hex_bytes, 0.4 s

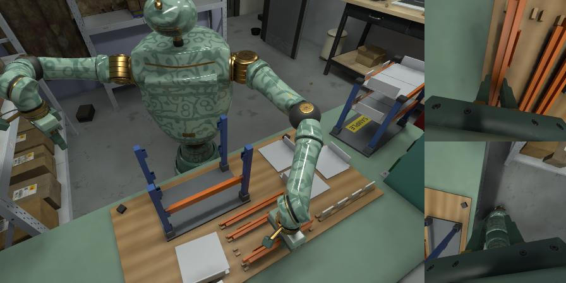R -529 519 524, 0 100 0, -81 0 59, 36. L 182 747 281, 1 100 -1, -45 1 89, 18. Base. Camera 813, -3 71 70, 100 5 0

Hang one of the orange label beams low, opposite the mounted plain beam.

800800800800800800AB592CA6F390800800800FF7800800800
